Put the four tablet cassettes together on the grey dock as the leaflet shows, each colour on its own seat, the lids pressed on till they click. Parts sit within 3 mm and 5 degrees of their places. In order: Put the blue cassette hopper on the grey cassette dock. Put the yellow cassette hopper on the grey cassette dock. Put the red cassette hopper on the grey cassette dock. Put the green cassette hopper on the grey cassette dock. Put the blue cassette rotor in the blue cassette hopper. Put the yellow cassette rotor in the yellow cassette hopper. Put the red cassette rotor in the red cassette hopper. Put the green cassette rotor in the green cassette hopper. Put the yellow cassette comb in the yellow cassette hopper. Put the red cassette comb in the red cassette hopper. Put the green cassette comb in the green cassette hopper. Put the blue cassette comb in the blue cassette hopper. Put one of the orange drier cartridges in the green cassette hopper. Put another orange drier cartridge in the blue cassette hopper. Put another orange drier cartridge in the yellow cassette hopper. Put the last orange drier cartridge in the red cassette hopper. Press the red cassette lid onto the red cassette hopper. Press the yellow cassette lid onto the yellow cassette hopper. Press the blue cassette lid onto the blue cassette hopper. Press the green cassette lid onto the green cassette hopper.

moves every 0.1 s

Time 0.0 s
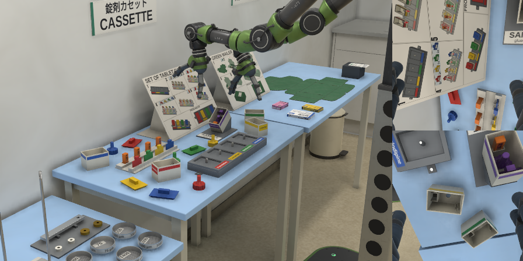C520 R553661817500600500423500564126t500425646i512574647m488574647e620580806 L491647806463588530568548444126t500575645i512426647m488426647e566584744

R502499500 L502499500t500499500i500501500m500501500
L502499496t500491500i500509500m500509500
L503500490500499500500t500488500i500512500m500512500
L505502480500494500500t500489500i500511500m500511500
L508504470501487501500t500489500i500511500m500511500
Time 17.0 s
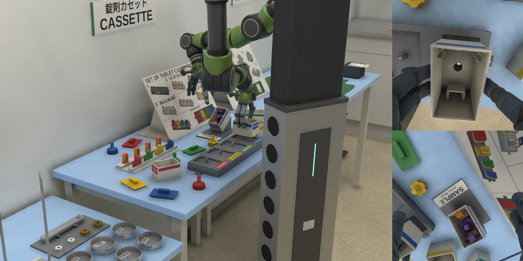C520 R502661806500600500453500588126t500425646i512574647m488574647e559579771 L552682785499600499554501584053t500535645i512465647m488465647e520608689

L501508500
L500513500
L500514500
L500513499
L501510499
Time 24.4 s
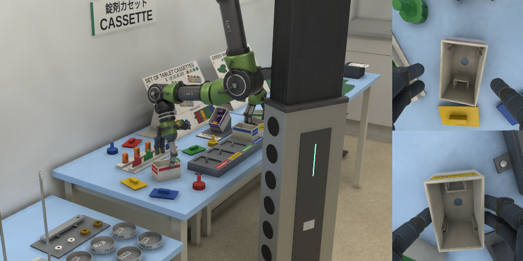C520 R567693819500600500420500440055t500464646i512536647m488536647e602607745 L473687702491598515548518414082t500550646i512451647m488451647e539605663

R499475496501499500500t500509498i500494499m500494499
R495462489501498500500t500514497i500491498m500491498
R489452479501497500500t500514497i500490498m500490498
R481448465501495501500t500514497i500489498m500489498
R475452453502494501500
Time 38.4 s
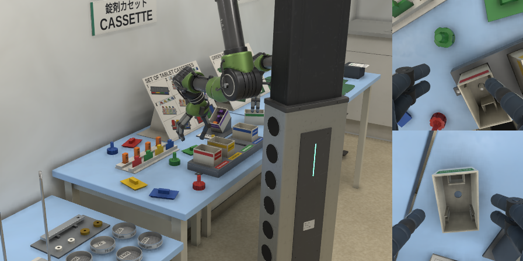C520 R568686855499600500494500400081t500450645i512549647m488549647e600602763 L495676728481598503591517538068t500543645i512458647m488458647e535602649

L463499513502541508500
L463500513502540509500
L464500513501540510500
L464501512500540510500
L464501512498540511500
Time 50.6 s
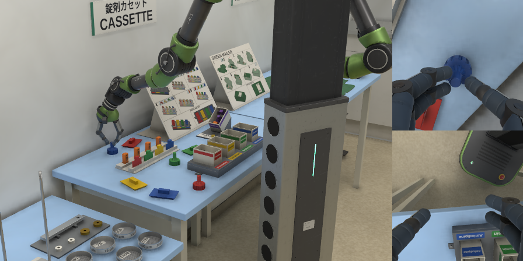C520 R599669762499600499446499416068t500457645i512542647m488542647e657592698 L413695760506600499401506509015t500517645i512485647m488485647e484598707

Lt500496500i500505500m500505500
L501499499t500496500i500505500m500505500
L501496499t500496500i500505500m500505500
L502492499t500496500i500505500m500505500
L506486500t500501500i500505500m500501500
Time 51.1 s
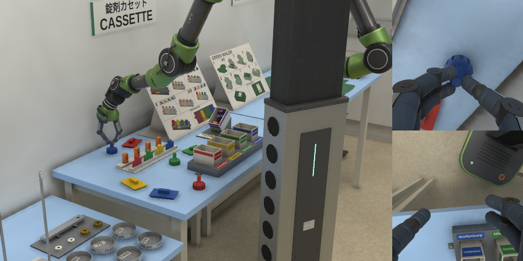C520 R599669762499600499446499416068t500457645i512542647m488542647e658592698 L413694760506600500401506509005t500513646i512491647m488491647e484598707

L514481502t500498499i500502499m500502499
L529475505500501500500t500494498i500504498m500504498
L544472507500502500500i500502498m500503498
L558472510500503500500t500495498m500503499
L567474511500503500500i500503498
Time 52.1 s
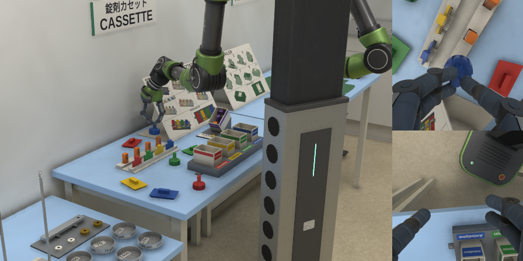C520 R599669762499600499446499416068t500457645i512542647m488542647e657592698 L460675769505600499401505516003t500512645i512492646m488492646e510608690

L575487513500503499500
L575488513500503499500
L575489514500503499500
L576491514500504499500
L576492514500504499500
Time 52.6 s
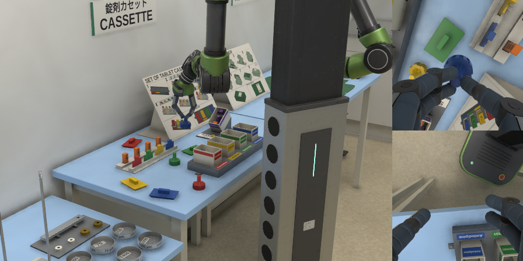C520 R599669762499600499446499416068t500457645i512542647m488542647e657592698 L491671774505600499402505521003t500512645i512492646m488492646e515609686

L576493514500504499500
L576493515500503499500
L577494515500503499500
L577496514500503499500
L576498514500504499500
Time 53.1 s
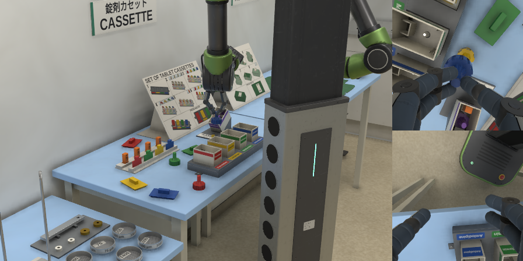C520 R599669762499600499446499416068t500457645i512542647m488542647e657592698 L524668781505600499403505526003t500512645i512492646m488492646e519608691

L574500514500504499500
L568503513500503499500
L559506510500503499500
L542509507
L526509504
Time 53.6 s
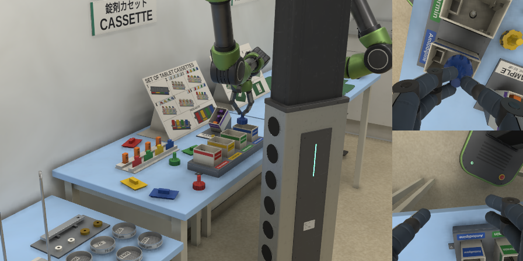C520 R599669762499600499446499416068t500457645i512542647m488542647e657592698 L548670785505600498405505530003t500512645i512492646m488492646e527605702

L512506501
hold
hold
L499500499
hold
hold
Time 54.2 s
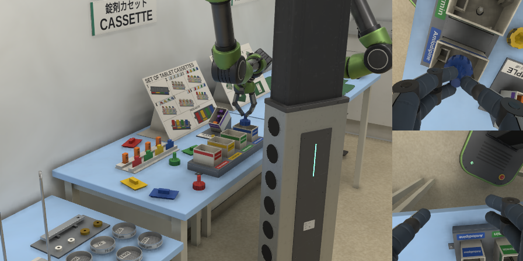C520 R599669762499600499446499416068t500457645i512542647m488542647e657592698 L551672786506600498405506530003t500512645i512492646m488492646e529605703

hold
hold
L498499500
hold
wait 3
L499502499499500499500
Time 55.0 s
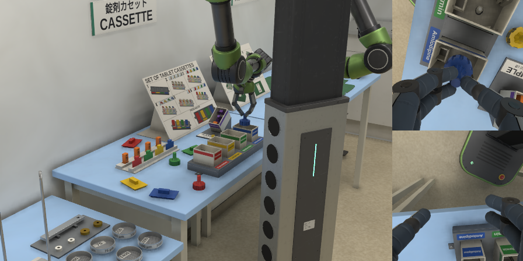C520 R599669762499600499446499416068t500457645i512542647m488542647e657592698 L550672786506600498405506530003t500512645i512492646m488492646e529605704

L499505500
L499514500
L499522499
L499528499
L499529499
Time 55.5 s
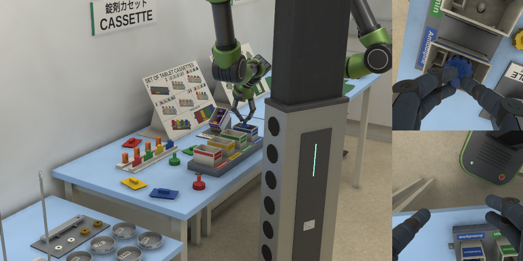C520 R599669762499600499446499416068t500457645i512542647m488542647e657592698 L550680786507600497405507530003t500512645i512492646m488492646e529604705

L500526499500500499500
L500521499
L500512499
hold
L499501498
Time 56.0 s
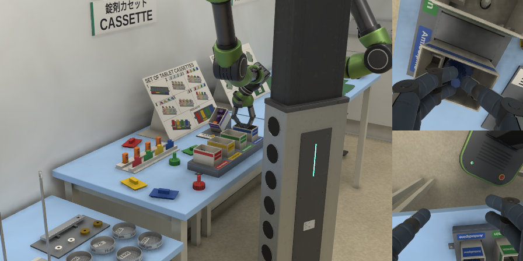C520 R599669762499600499446499416068t500457645i512542647m488542647e657592698 L550686786507600497405508530003t500512645i512492646m488492646e530603707

hold
hold
hold
L500502499
L500505499
hold
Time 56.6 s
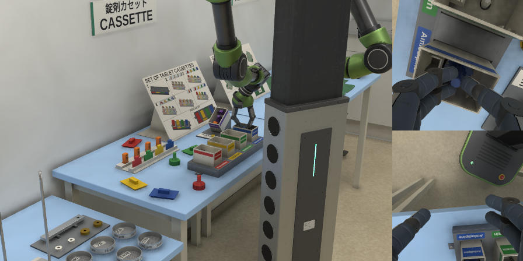C520 R599669762499600499446499416068t500457645i512542647m488542647e657592698 L550687786507600497405508530003t500512645i512492646m488492646e530603707

hold
hold
Lt500496499i500503499m500503499
L500501499t500499500i500501500m500501500
Lt500501500i500499500m500499500
Lt500502500i500498500m500498500
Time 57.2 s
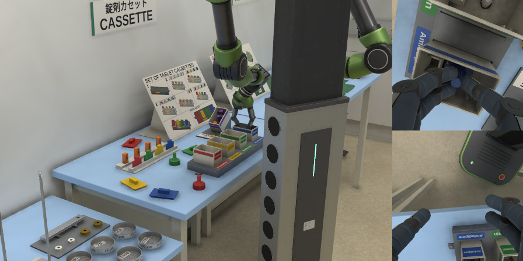C520 R599669762499600499446499416068t500457645i512542647m488542647e657592698 L550688786507600497405508530004t500513645i512491646m488491647e530603708

Lt500503500i500496500m500496500
Lt500504500i500495500m500495500
Lt500507500i500490500m500490500
Lt500505500i500493500m500493500
hold
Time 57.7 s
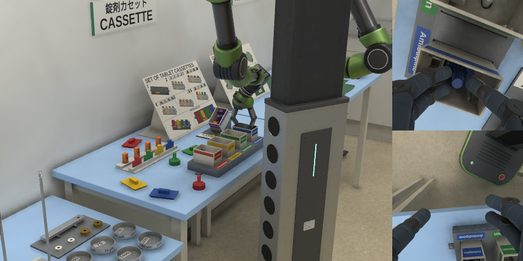C520 R599669762499600499446499416068t500457645i512542647m488542647e657592698 L550688786507600497405508530017t500518645i512484646m488484646e530603708

Lm500498500
Lm500498500
Lt500502500
hold
L499496499
L498491499t500502501m500499501
L496482499
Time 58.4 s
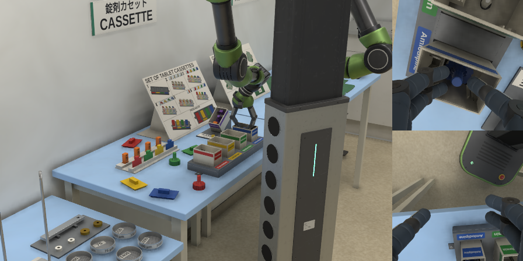C520 R599669762499600499446499416068t500457645i512542647m488542647e657592698 L550687786507600497405508530023t500521646i512482646m488480647e530603707

L490474498t500500501
L474475496500498501500t500499500m500501500
L456482494500496501500
L440496492500495501500
L433508492501495501500
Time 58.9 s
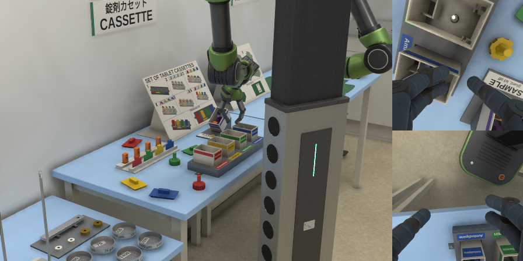C520 R599669762499600499446499416068t500457645i512542647m488542647e657592698 L535680785507600497404507526022t500520646i512481646m488481647e524606701

L437519492501495501500
L447524493501496501500
L465523495500497501500
L480518497
L491511498
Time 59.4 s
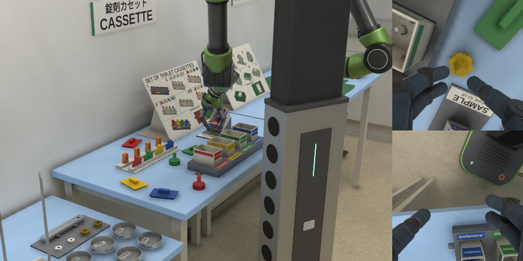C520 R599669762499600499446499416068t500457645i512542647m488542647e657592698 L518688783506600498403507521022t500520646i512481646m488481647e520607698

hold
L499501499
hold
hold
L500506499501500500500t500494499i500504500m500506499
L500512499
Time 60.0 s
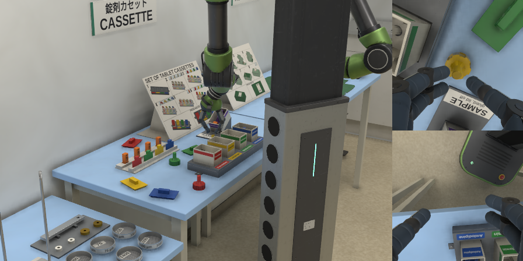C520 R599669762499600499446499416068t500457645i512542647m488542647e657592698 L517690782506600498402506521018t500518645i512483646m488483647e520607698

L500515499t500494500i500504500m500506500
L500514499t500496500i500505500m500505500
L500510499t500496500m500505500
L499504499t500495500i500505500m500505500
L499497499t500495500i500505500m500505500
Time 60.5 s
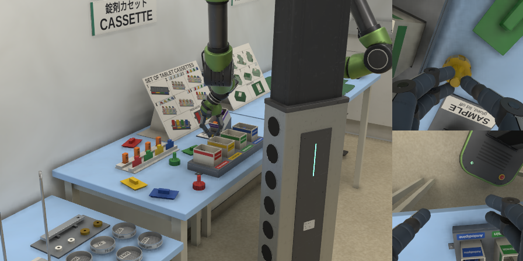C520 R599669762499600499446499416068t500457645i512542647m488542647e657592698 L517695782506600499402506521005t500511646i512489647m488490647e520606700

L500490499t500499500i500501500m500501500
L500482498t500497498i500503498m500503498
L501473496t500495497i500504498m500504498
L502460489500502500500m500504498
L503449481500505500500t500494498i500505499m500505499
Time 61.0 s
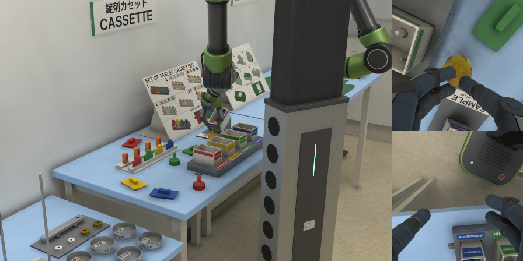C520 R599669762499600499446499416068t500457645i512542647m488542647e657592698 L517687781506600499403506522003t500510645i512489646m488491647e519607696

L506446465500509500500
L508451451500513500500i500505498
L511465437500516500500
L512480431500518500500
L511494433499517500500
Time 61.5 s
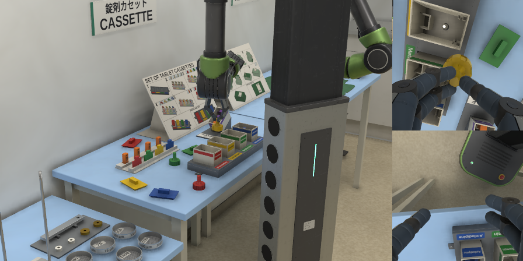C520 R599669762499600499446499416068t500457645i512542647m488542647e657592698 L521668759505600498409505542003t500510645i512489647m488492647e515609671

L509504441499516500500
L507510457499511500500
L504511473500508500500
L502508487
hold
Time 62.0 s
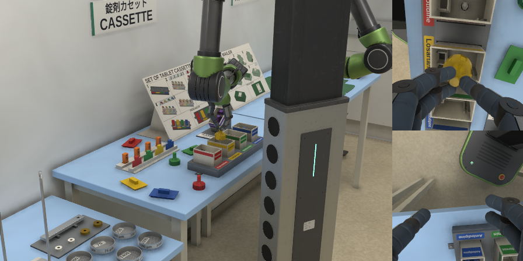C520 R599669762499600499446499416068t500457645i512542647m488542647e657592698 L523672744504600497416505554003t500510645i512489647m488492647e509606655

hold
hold
L500500499
hold
hold
hold
L501500500
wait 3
L499500501499495498500
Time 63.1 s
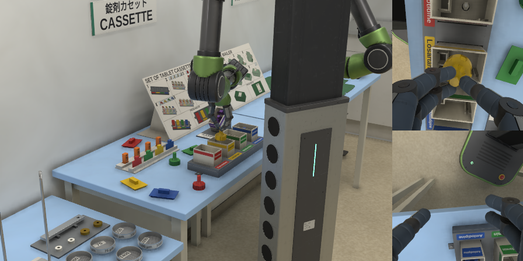C520 R599669762499600499446499416068t500457645i512542647m488542647e657592698 L524672744505600497416505554003t500510645i512489647m488492647e509606655

L499500502498492497500
L499502502498492497500
L499506502
L499514500
L500522500
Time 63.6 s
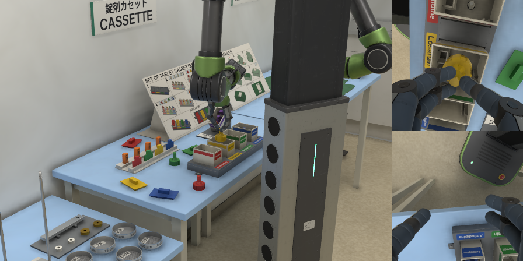C520 R599669762499600499446499416068t500457645i512542647m488542647e657592698 L523674745508600496412509547003t500510645i512489647m488492647e511606657

L500527499
L500528499
L500525500
L500521500
L500516500
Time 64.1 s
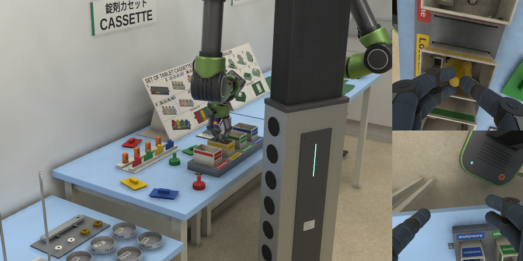C520 R599669762499600499446499416068t500457645i512542647m488542647e657592698 L524685745508600496412509547003t500510645i512489647m488492647e511607659

L500512499
L500507499t500497499i500504498m500502498
hold
Li500504499
L500501500t500496499m500503499
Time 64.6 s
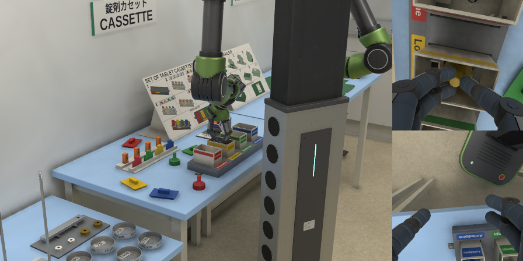C520 R599669762499600499446499416068t500457645i512542647m488542647e657592698 L523688744508600496412509547003t500511645i512490646m488492646e511607659

hold
Lt500495498i500505498
Lt500497499i500502499m500501499
Lt500500499i500499500m500499500
Lt500502500i500498500m500498500
L501501500t500503500i500497500m500497500
Lt500504500i500496500m500496500
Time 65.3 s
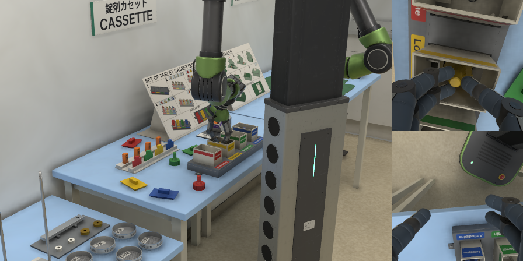C520 R599669762499600499446499416068t500457645i512542647m488542647e657592698 L523688745508600496412509547008t500513645i512487646m488490646e511607659

Lt500508500i500492500m500491500
Lt500506500i500494500
hold
Lt500503500i500499500
hold
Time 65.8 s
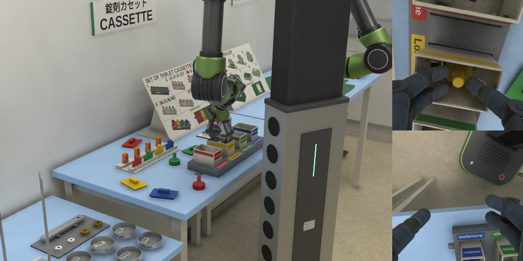C520 R599669762499600499446499416068t500457645i512542647m488542647e657592698 L524688745508600496412509547021t500519645i512481646m488482646e511607659

hold
Lt500502501
L499498499
L499495500
L499488497500499500500
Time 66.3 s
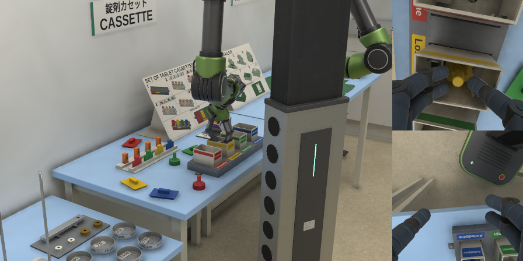C520 R599669762499600499446499416068t500457645i512542647m488542647e657592698 L523687745508600496412509547023t500521646i512481646m488482646e511607659

L498478494500498500500
L494474481500495500500
L489475465500490500500t500499500
L484481450500485501500
L480488440500482501500
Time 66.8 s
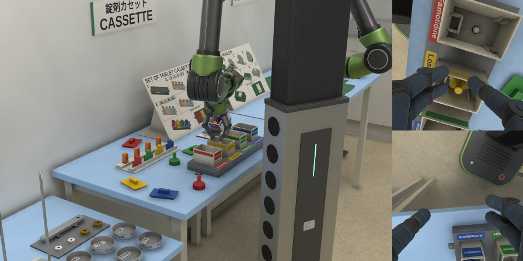C520 R599669762499600499446499416068t500457645i512542647m488542647e657592698 L520678733508600497407508535022t500521646i512481646m488482646e508604649

L479495436500481501500
L478500434500481501500
L479504434500481501500
L479507434499481501500
L479511435499480500500
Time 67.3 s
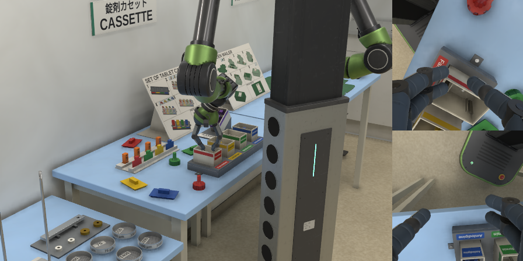C520 R599669762499600499446499416068t500457645i512542647m488542647e657592698 L511679705507600500401507508022t500520646i512481646m488482646e502593628

L479514436499481500500
L481518441500482501500
L483520449500484501500
L487521461500488501500
L493518475
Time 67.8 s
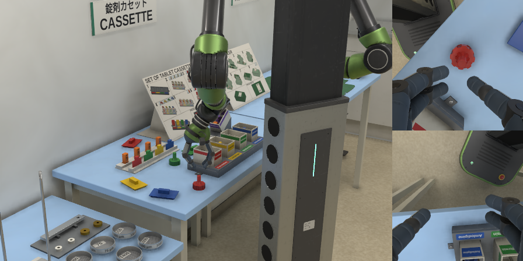C520 R599669761499600499446499416068t500457645i512542647m488542647e657592698 L503687682507600501401507484022t500520646i512481646m488482646e511583613

L497513487500497500500
L499508496
hold
hold
L499500500
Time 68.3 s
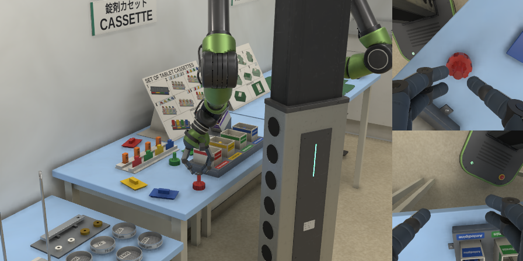C520 R599669762499600499446499416068t500457645i512542647m488542647e657592698 L503689680507600501402507483022t500520646i512481646m488482646e517583612

hold
hold
hold
hold
hold
L499500502
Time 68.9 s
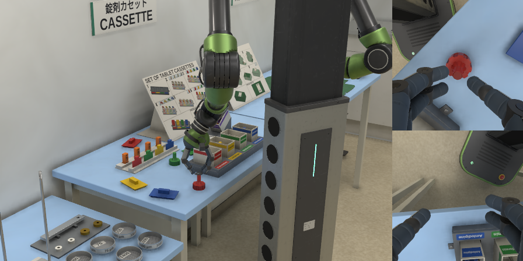C520 R599669762499600499446499416068t500457645i512542647m488542647e657592698 L503689680506600501402507483022t500520646i512481646m488482646e518583612

hold
hold
hold
hold
L499506500499499501500t500494499i500505500m500504500
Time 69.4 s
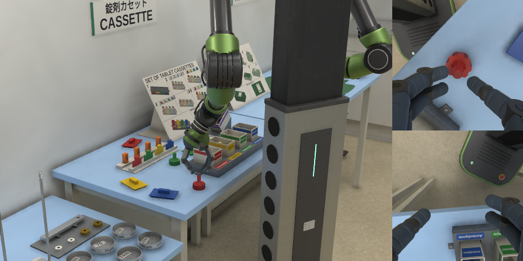C520 R599669762499600499446499416068t500457645i512542647m488542647e657592698 L503689681507600501402507483022t500520646i512481646m488482646e520583613

L499512500
L499516500t500495500
L499515500t500496500i500505500m500504500
L500510501t500496500i500505500m500504500
Lt500495500i500505500
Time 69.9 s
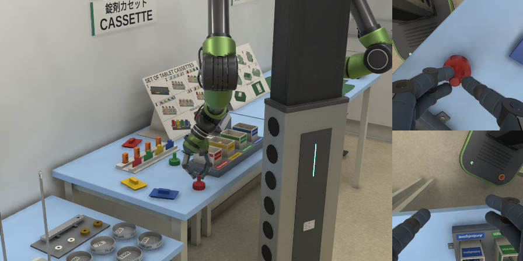C520 R599669762499600499446499416068t500457645i512542647m488542647e657592698 L502695681506600501402506482009t500513645i512488647m488487646e518585615

L500498501t500495500i500505500m500504500
L500493500t500501500i500501500m500504500
L500485501t500498499i500502499m500501500
L501475505500501500500t500495498i500504498m500502499
L502463515500504500500t500494498m500501499
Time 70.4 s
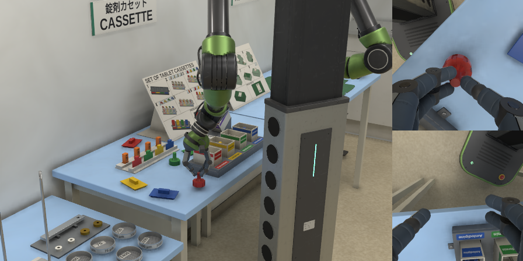C520 R599669762499600499446499416068t500457645i512542647m488542647e657592698 L502692681506600501402506482005t500512646i512490647m488489647e517584614

L504454527500507500500i500503499m500502499
L507454543500510500500t500496499
L510459557500513500500i500504499m500503499
L512469566500516500500t500496498
L512479570500517500500t500495498i500505498m500504499
